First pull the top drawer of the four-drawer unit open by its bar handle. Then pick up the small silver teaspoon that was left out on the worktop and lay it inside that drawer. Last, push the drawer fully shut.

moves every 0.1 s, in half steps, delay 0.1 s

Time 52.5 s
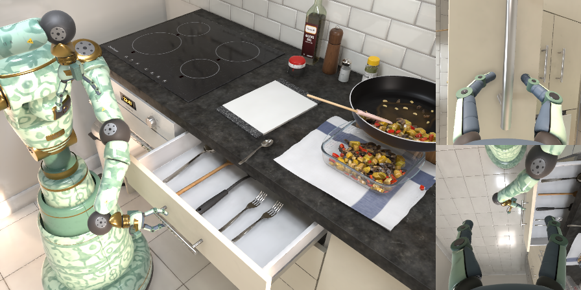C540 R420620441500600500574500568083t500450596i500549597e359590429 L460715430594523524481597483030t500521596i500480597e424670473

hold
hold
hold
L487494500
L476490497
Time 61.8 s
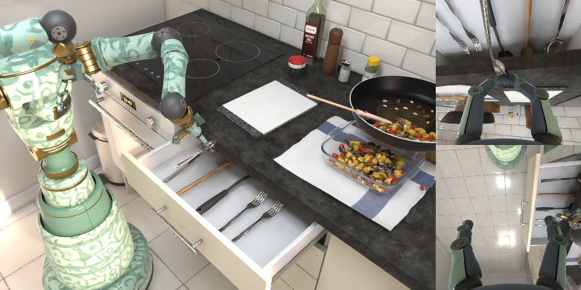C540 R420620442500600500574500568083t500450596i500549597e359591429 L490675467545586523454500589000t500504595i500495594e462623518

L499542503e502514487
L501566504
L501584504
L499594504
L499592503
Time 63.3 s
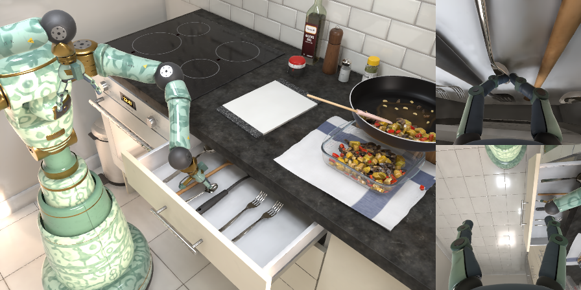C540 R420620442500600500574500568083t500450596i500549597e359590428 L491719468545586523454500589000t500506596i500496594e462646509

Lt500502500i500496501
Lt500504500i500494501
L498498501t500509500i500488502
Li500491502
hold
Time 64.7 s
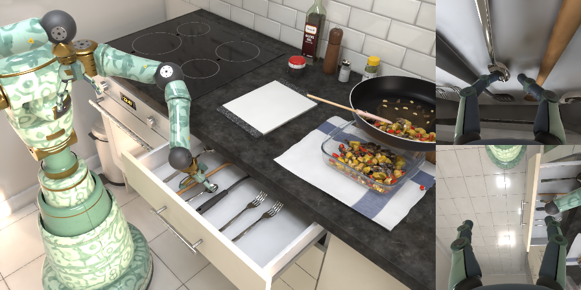C540 R420620442500600500574500568083t500450596i500549597e359590428 L491718468545586523454500589021t500516596i500484597e462645509

L492422494499500496500
L486410490497500492500
L481406481497500491500
L470418468494500489500
L457436453494500487500
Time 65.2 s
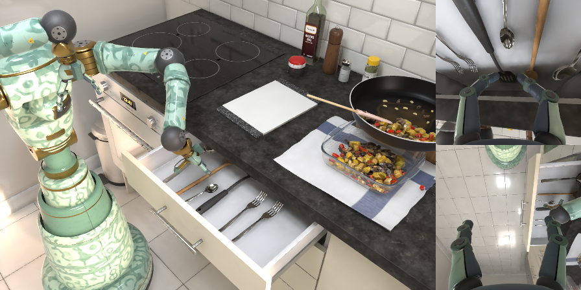C540 R420620442500600500574500568083t500450596i500549597e359590428 L489697465549585522454504588021t500516596i500484597e463635513

L446460438493500485500e486480444
L436480427493500485500e475490424
L429494420496500487500
L427500419496500487500
L429504420493500485500
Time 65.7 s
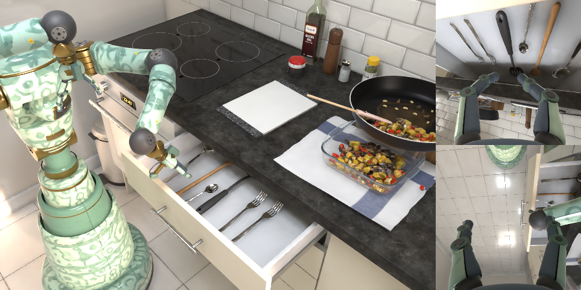C540 R420620441500600500574500568083t500450596i500549597e359591429 L474688448559579517455515588021t500516596i500484597e458631499

L432512423493500485500
L439530432494500487500e443532422
L447548442494500487500e441544431
L460568454494500487500e441554444
L470580468494500489500
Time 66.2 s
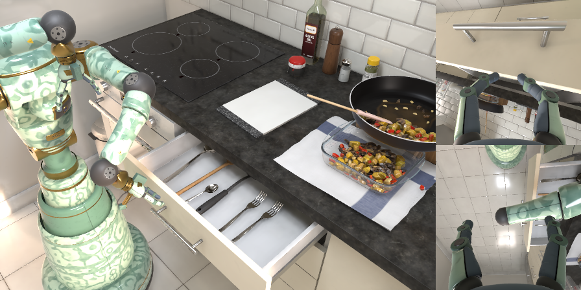C540 R420620441500600500574500568083t500450596i500549597e359591429 L458694427569572513457525587021t500516596i500484597e444638478

L484580484495500491500
L497574497496500495500
L506556504
L508536510
L505518509
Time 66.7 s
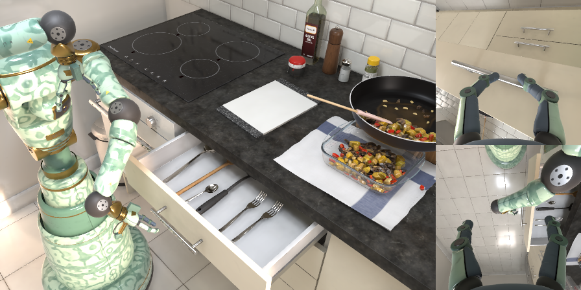C540 R420620441500600500574500568083t500450596i500549597e359590428 L455714423573567511459531586021t500516596i500484597e434653472

hold
hold
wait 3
L501498504
hold
hold
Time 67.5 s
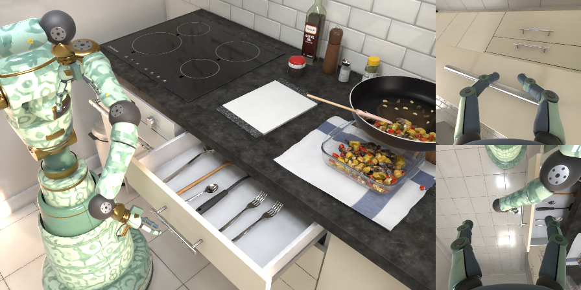C540 R420620441500600500574500568083t500450596i500549597e359590428 L455717424573568510459531586021t500516596i500484597e434655472

hold
L505496509
L513496515
L523498524
L533498535
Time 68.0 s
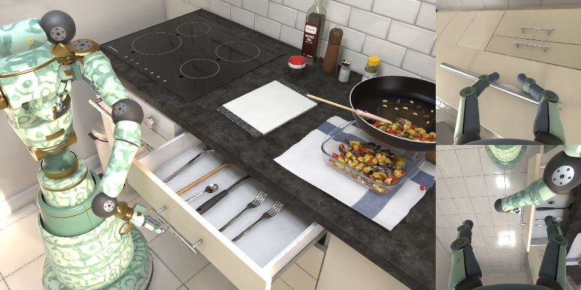C540 R420620441500600500574500568083t500450596i500549597e359590428 L458717425573568510459531586021t500516596i500484597e436654473

L544498544e539486529
L561496556e546484537
L565496563e551490551
L568496566e551498559
L570498565
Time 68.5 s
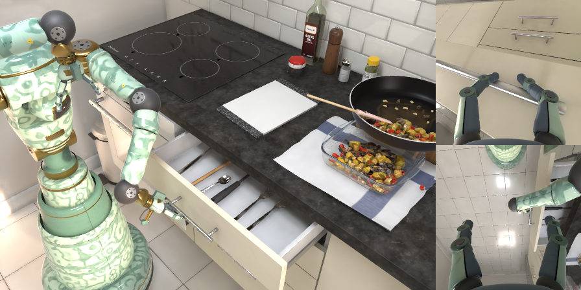C540 R420620441500600500573500568083t500450596i500549597e359590429 L471717438573568511459531586021t500516596i500484597e447651483

L570496565
L568496566
L568496566t500501500e530502560
L565496563i500501501
L562496560
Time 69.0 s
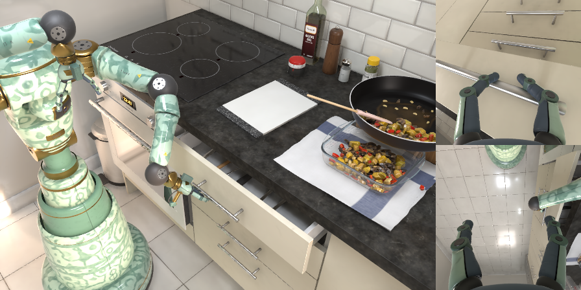C540 R420620441500600500574500568083t500450596i500549597e359590429 L489717455573568511459531586021t500516596i500484597e458649499

L552496550
L544496542t500501501
L535496535
L528496529i500500499
L525496523e502510520
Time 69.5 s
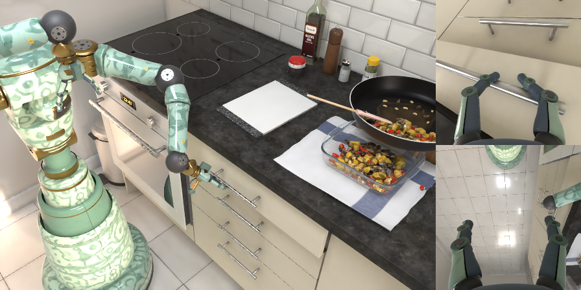C540 R420620442500600500574500568083t500450596i500549597e359590428 L501717466573568511459531586021t500517597i500484598e462649510

L522496522
L517498520
L510498511t500499499
L504498507
hold
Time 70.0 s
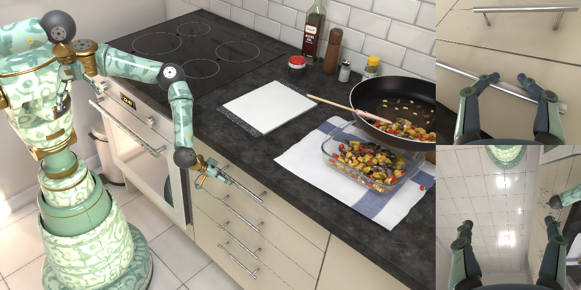C540 R420620441500600500574500568083t500450596i500549597e359590428 L505717470573568510459531586021t500516597i500485596e462650515

hold
L493496498t500507500i500493500
L483494487t500518500i500482500
L468490473t500520499i500481499
L456486464t500511500i500489500
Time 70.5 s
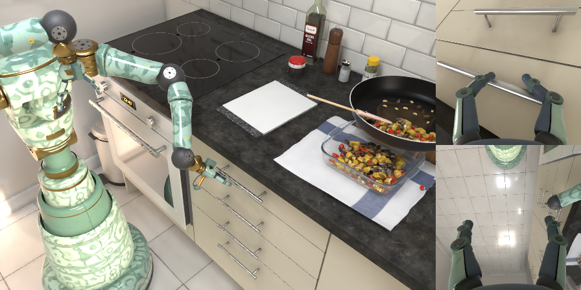C540 R420620442500600500573500568083t500450596i500549597e359590428 L503716468573568511459531586040t500526596i500475597e462650514

L450476456t500502500i500497500
L446466452t500497501
L450460458i500502500e493482466
L456460462e493480466
L465464470
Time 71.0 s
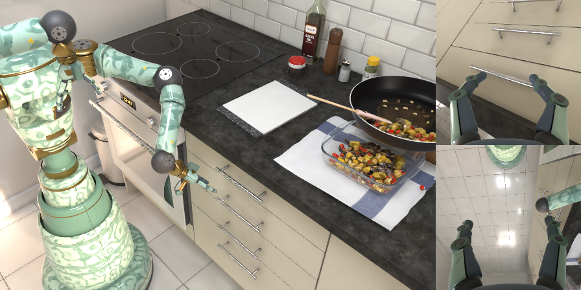C540 R420620442500600500574500568083t500450596i500549597e359590428 L491709456573568510459531586051t500531597i500469597e461647507

L474472479
L484484490
hold
hold
L498498501
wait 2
L497498499
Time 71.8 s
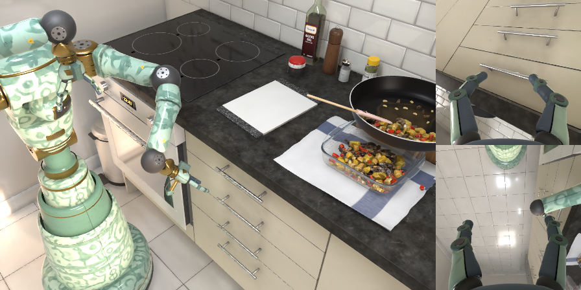C540 R420620442500600500574500568083t500450596i500549597e359590428 L486704452573568510459531586050t500531597i500470597e460645503

hold
hold
hold
hold
hold
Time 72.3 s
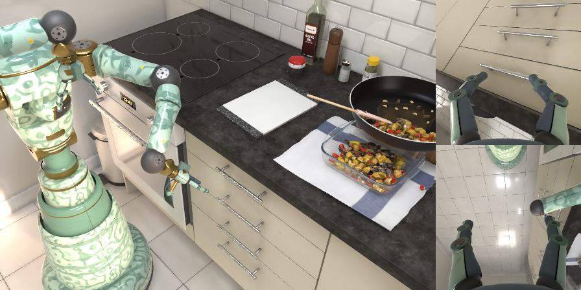C540 R420620442500600500574500568083t500450596i500549597e359590428 L486704452573568510459531586050t500531597i500470597e460645503

hold
hold
hold
hold
hold
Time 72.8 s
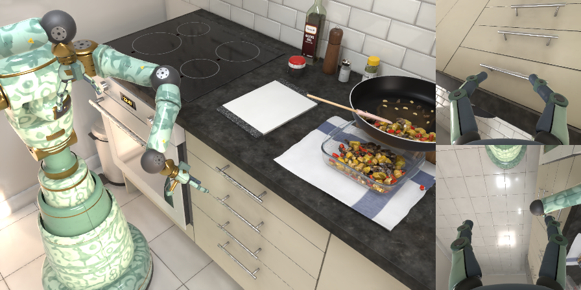C540 R420620442500600500574500568083t500450596i500549597e359590428 L486704452573568510459531586050t500531597i500470597e460645503

done
